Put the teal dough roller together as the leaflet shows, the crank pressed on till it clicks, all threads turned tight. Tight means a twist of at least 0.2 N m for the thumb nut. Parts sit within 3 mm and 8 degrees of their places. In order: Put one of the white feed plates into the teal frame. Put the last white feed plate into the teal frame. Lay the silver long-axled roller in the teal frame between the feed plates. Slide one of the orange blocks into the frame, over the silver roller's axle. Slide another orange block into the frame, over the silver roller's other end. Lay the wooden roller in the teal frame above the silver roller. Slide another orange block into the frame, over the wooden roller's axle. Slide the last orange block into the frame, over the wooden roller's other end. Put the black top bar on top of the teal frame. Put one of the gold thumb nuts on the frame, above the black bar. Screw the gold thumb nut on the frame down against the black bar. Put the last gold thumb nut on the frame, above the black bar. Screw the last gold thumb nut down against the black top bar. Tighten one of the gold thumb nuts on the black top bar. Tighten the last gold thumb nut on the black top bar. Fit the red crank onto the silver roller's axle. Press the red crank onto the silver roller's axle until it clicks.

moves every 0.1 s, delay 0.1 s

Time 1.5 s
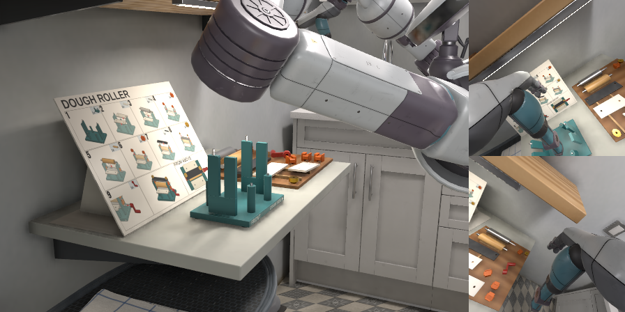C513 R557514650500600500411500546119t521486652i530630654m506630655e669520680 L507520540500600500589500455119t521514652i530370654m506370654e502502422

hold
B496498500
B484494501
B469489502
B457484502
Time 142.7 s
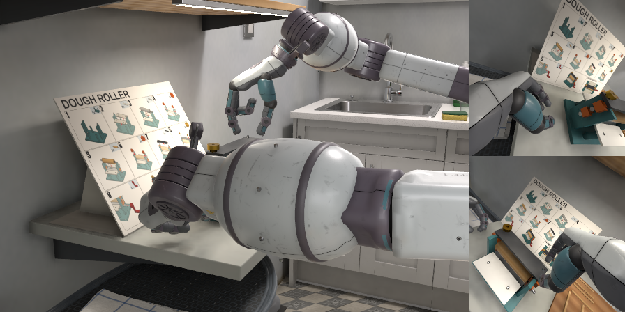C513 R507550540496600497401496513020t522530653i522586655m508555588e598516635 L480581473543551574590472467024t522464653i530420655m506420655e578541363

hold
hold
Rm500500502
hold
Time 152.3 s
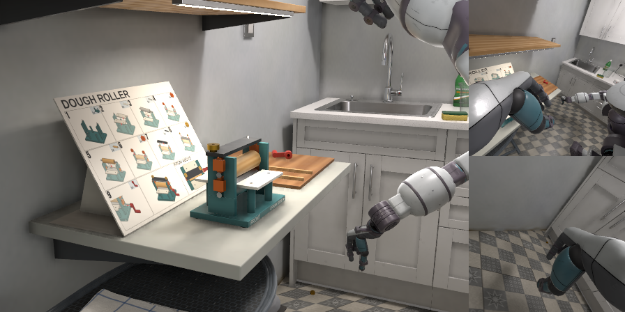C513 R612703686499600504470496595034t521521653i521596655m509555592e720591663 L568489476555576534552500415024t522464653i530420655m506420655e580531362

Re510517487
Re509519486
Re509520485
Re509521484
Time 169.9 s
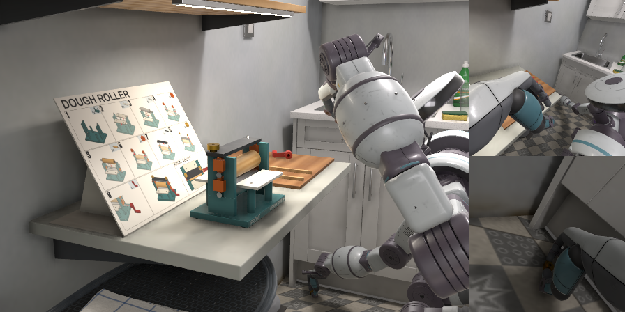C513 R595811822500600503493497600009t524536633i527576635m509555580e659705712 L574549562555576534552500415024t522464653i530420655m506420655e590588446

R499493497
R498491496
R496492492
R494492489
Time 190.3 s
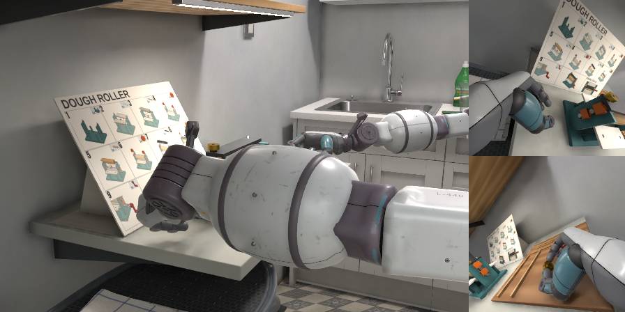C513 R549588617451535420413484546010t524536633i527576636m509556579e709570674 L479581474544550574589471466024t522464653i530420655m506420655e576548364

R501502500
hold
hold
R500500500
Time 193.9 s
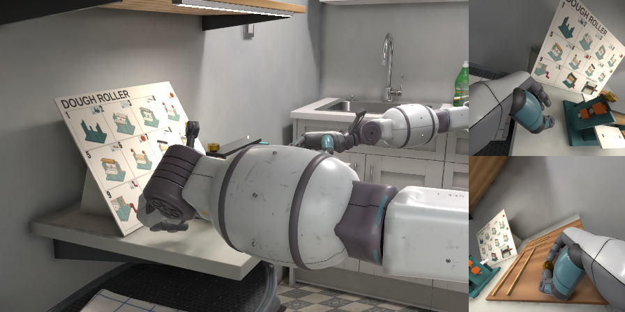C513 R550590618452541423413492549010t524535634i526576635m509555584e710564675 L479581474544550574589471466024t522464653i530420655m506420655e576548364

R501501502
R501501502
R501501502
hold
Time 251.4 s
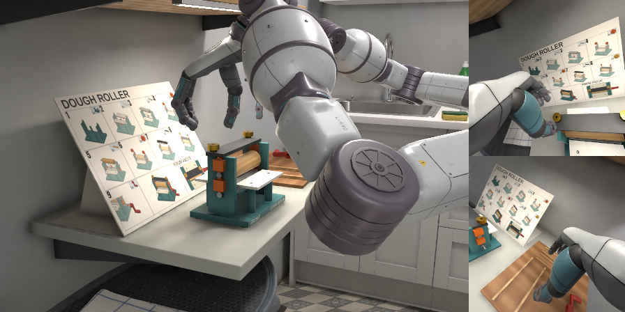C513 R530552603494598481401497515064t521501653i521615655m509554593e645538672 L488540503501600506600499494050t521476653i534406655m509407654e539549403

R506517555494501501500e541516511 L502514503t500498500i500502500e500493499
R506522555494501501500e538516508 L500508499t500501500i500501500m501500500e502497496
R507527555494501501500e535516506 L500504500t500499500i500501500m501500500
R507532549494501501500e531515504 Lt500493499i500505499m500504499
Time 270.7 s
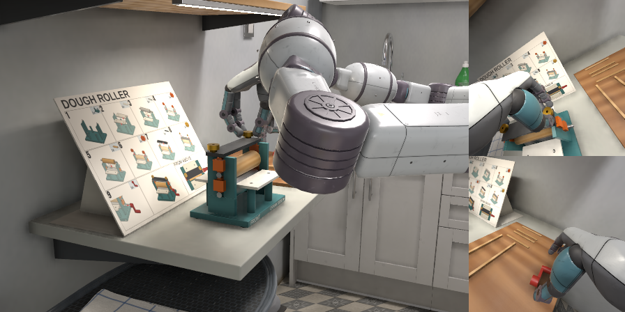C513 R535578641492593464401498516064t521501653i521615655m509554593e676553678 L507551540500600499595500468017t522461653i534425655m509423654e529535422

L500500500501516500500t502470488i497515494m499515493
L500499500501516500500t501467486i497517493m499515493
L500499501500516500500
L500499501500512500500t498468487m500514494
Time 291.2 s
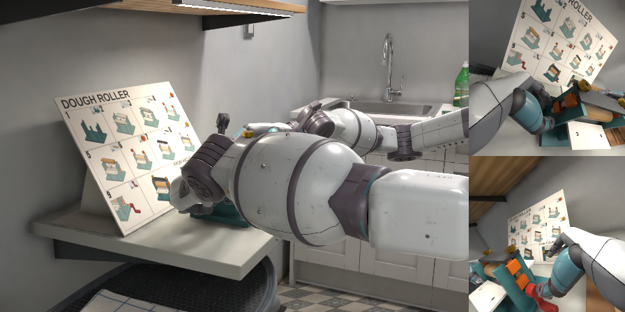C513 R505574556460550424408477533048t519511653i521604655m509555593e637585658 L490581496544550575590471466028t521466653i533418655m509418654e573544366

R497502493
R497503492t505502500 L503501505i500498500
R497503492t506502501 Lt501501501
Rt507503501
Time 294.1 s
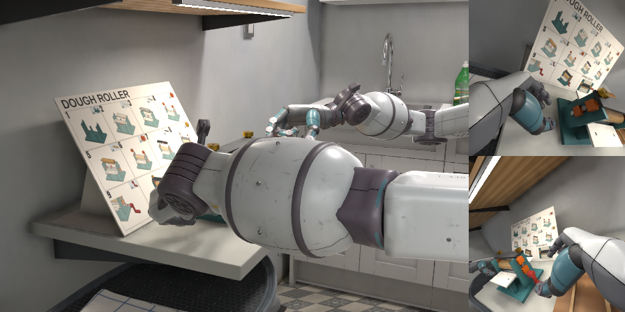C513 R534562567459550424409477534047t522512654i521604655m509555593e664574672 L482581479545549575589471466032t522469654i533417654m509416655e576543364

R519487488 L494501490
R512491491 L496500494
R508494494 L499500498
R505496497
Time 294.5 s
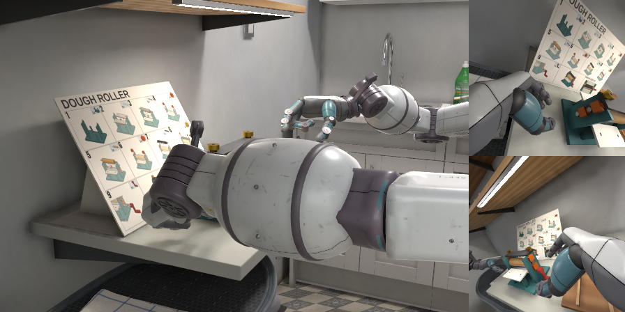C513 R542557563459550424409477534047t522512654i521604655m509555593e666573672 L481581476545550574589471466032t522469654i533417654m509416655e576542363

hold
hold
hold
hold
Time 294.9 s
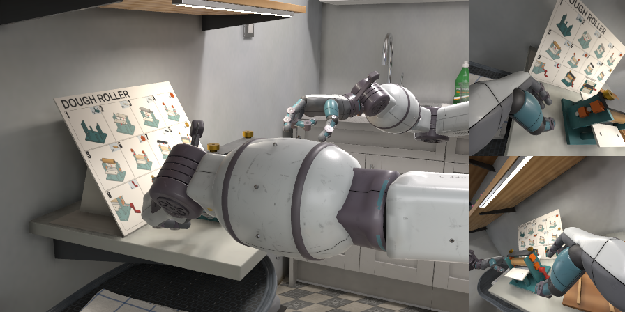C513 R543556562459550424409477533047t522512654i521604655m509555593e666572673 L481581476545550574589471466032t522469654i533417654m509416655e576542363

hold
hold
hold
hold
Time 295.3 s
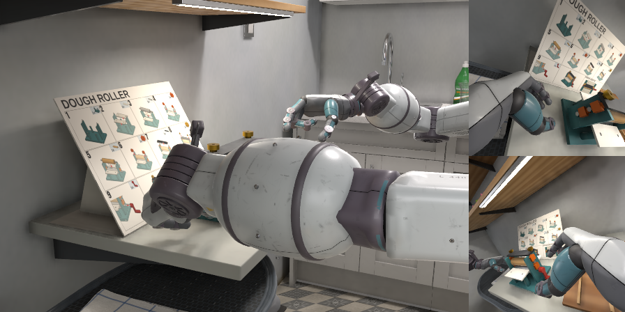C513 R543556562459550424409477533047t522512654i521604655m509555593e666572673 L481581476545550574589471466032t522469654i533417654m509416655e576542363

hold
hold
hold
hold
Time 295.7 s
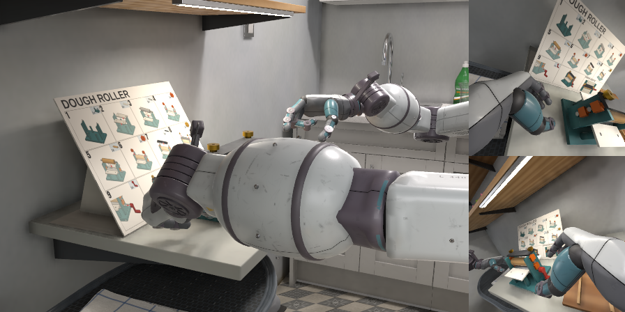C513 R543556562459550424409477533047t522512654i521604655m509555593e666572673 L481581476545550574589471466032t522469654i533417654m509416655e576542363

done
